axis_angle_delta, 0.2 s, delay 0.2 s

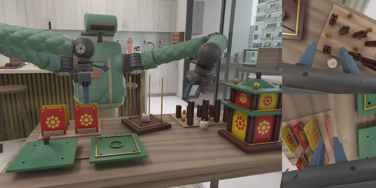R 664 -107 909, 0 0 -100, 100 -6 0, 20. L 696 354 913, -45 -6 -89, -13 99 0, 51. Camera 1490 -108 1115, -94 26 -22, 27 96 1

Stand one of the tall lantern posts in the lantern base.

right position: 0.0 0.0 0.0
left position: 0.1 0.0 -3.0; gripper: 3.7
